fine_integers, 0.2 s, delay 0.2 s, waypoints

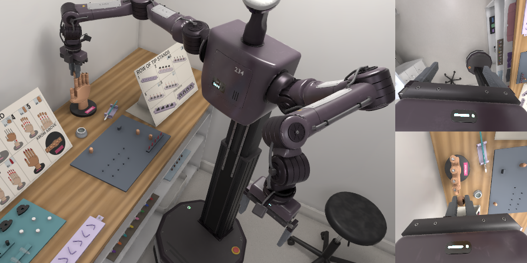R 317 -681 1087, 0 1 -100, -32 95 0, 17. L 472 410 1325, 0 0 -100, 0 -100 0, 110. Base. Camera 1032 569 2064, -60 -44 -66, -69 71 15
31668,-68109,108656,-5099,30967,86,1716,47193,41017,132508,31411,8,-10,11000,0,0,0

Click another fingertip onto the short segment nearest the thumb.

30766,-69742,108687,-4440,31142,52,17,47219,41087,132477,31401,8,-2,11000,7,-26,9
